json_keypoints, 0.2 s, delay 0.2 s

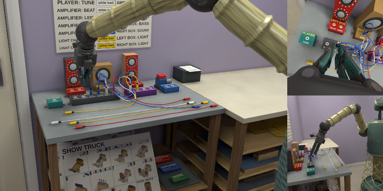R 1019 -159 127, 38 -26 -89, -53 -85 2, 11. Base. Camera 131 739 503, 51 -79 -34, -83 -55 3
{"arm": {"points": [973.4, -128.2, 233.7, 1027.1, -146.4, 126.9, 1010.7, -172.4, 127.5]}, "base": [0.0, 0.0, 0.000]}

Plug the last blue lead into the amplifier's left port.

{"arm": {"points": [978.9, -130.6, 218.3, 1030.6, -154.5, 112.2, 1020.0, -171.5, 112.8]}}
